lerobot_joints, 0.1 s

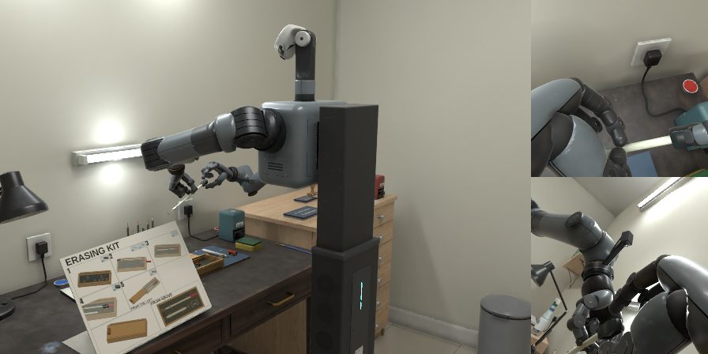R joints 55 49 -89 59 27 75 49, 613 -110 289, 8 89 -46, 10 45 89, 17, tips 17 23 123, 26 69 125, 6 44 74, -13 40 66. L joints 63 39 -69 90 71 -52 82, 617 -42 245, -34 -58 -74, -90 -3 43, 0, tips 17 -37 108, 24 -51 110, 6 -45 63, -14 -43 56. Torso joints 755. Base. Camera -901 1301 696, 64 -75 -19, -76 -65 0
{"right_j1.pos": 54.8, "right_j2.pos": 48.8, "right_j3.pos": -89.2, "right_j4.pos": 58.6, "right_j5.pos": 26.6, "right_j6.pos": 74.7, "right_j7.pos": 49.2, "right_grip.pos": 17, "right_thumb_x.pos": 17.1, "right_thumb_y.pos": 23.4, "right_thumb_z.pos": 123.3, "right_index_x.pos": 25.5, "right_index_y.pos": 69.2, "right_index_z.pos": 124.6, "right_middle_x.pos": 5.6, "right_middle_y.pos": 43.5, "right_middle_z.pos": 74.2, "right_ring_x.pos": -13.1, "right_ring_y.pos": 40.3, "right_ring_z.pos": 65.7, "left_j1.pos": 63.0, "left_j2.pos": 39.3, "left_j3.pos": -69.5, "left_j4.pos": 89.7, "left_j5.pos": 71.1, "left_j6.pos": -52.1, "left_j7.pos": 82.4, "left_grip.pos": 0, "left_thumb_x.pos": 17.0, "left_thumb_y.pos": -36.8, "left_thumb_z.pos": 108.1, "left_index_x.pos": 24.3, "left_index_y.pos": -51.4, "left_index_z.pos": 109.8, "left_middle_x.pos": 5.6, "left_middle_y.pos": -45.2, "left_middle_z.pos": 63.0, "left_ring_x.pos": -13.6, "left_ring_y.pos": -43.2, "left_ring_z.pos": 56.4, "t1.pos": 755.2, "forward.pos": 0.0, "left.pos": 0.0, "turn_left.pos": 0.0}

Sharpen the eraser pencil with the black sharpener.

{"right_j1.pos": 54.0, "right_j2.pos": 48.0, "right_j3.pos": -88.4, "right_j4.pos": 57.7, "right_j5.pos": 26.4, "right_j6.pos": 75.9, "right_j7.pos": 46.3, "right_grip.pos": 12, "right_thumb_x.pos": 17.1, "right_thumb_y.pos": 27.3, "right_thumb_z.pos": 123.3, "right_index_x.pos": 25.5, "right_index_y.pos": 65.2, "right_index_z.pos": 124.6, "right_middle_x.pos": 5.6, "right_middle_y.pos": 43.2, "right_middle_z.pos": 74.5, "right_ring_x.pos": -13.2, "right_ring_y.pos": 40.6, "right_ring_z.pos": 66.9, "left_j1.pos": 63.0, "left_j2.pos": 39.3, "left_j3.pos": -69.5, "left_j4.pos": 89.7, "left_j5.pos": 71.1, "left_j6.pos": -52.1, "left_j7.pos": 82.4, "left_grip.pos": 0, "left_thumb_x.pos": 24.4, "left_thumb_y.pos": -58.7, "left_thumb_z.pos": 96.2, "left_index_x.pos": 23.3, "left_index_y.pos": -27.5, "left_index_z.pos": 84.9, "left_middle_x.pos": 5.6, "left_middle_y.pos": -45.3, "left_middle_z.pos": 62.9, "left_ring_x.pos": -13.5, "left_ring_y.pos": -43.2, "left_ring_z.pos": 56.3, "t1.pos": 755.2, "forward.pos": 0.1, "left.pos": -0.1, "turn_left.pos": 0.0}
